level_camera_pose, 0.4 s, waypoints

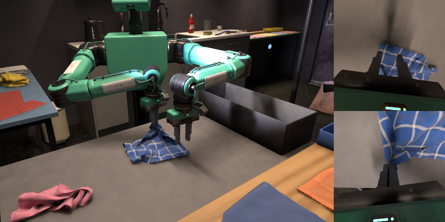R -60 467 962, 1 100 2, -71 2 -70, 2. L 51 459 800, -1 100 0, -86 -1 -51, 34. Base. Camera 534, -1 40 92, 100 2 0
R485617491501600502429502430002 L513615450499600500414499449034 B500500500

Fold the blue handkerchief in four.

R485618491500600502422502437001 L508619449499600500420499440034
